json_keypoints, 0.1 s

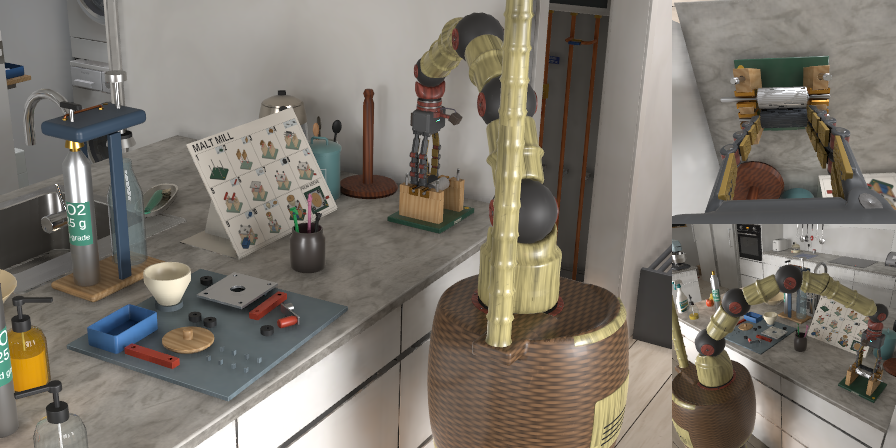R 562 -502 120, 0 0 -100, -4 100 0, 69. Base. Camera -794 1714 990, 56 -75 -36, -80 -60 0
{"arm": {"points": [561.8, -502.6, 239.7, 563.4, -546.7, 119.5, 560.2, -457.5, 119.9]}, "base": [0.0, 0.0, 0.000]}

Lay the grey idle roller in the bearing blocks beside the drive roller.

{"arm": {"points": [561.7, -502.2, 238.8, 563.4, -551.7, 118.5, 559.8, -451.4, 119.1]}}
